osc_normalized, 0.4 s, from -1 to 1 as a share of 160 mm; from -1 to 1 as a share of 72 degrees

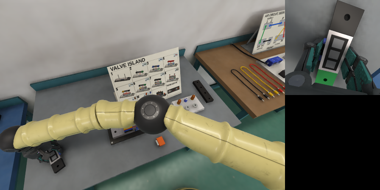R 963 98 858, 0 1 -100, 29 96 1, 51. Base. Camera 527 -21 1544, 30 -49 -82, -85 -53 2

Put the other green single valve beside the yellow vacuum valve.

[-0.168, -0.195, 0.328, -0.002, -0.003, -0.141, 0.27, 0.000, 0.000, 0.000]
